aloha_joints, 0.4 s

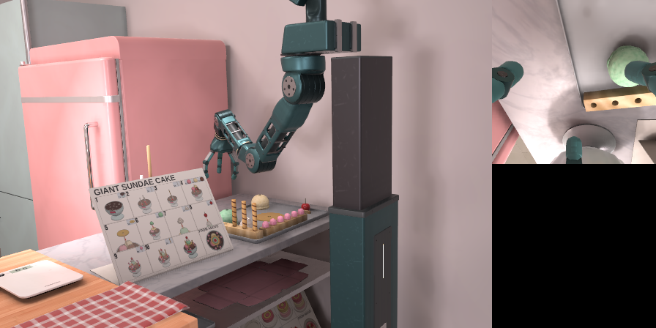R joints 17 38 89 -15 -86 -154, 601 -182 192, 12 3 -99, -70 72 -6, 106, tips 0 -61 152, 53 31 153, -53 31 152. Torso joints 751. Base. Camera -756 1314 563, 62 -76 -16, -78 -63 -4
[0.302, 0.658, 1.561, -0.262, -1.496, -2.687, 0.72, 0.000, -0.061, 0.152, 0.053, 0.031, 0.153, -0.053, 0.031, 0.152, 0.751, 0.000, 0.000, 0.000]

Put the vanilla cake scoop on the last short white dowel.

[0.483, 0.647, 1.395, -0.225, -1.327, -2.605, 0.72, 0.000, -0.062, 0.152, 0.053, 0.031, 0.153, -0.053, 0.031, 0.152, 0.751, 0.000, 0.000, 0.000]
